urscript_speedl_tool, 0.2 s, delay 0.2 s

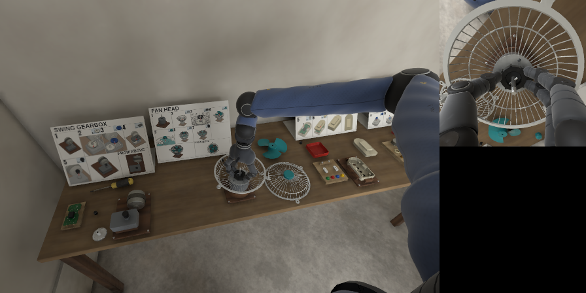R 89 759 587, -1 100 0, -84 -1 55, 43, tips 0 -33 176, 15 30 178, -15 35 178. Base. Camera 887, 0 71 71, 100 0 0

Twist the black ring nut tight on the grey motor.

speedl(in_tool([0.007, -0.001, 0.000, 0.02, -0.04, 1.54]), a=5)
rq_move(204)
set_thumb([0.000, -0.051, 0.021])
set_index([0.000, 0.035, 0.009])
set_middle([0.000, 0.042, 0.014])
set_base([0.000, 0.000, 0.00])
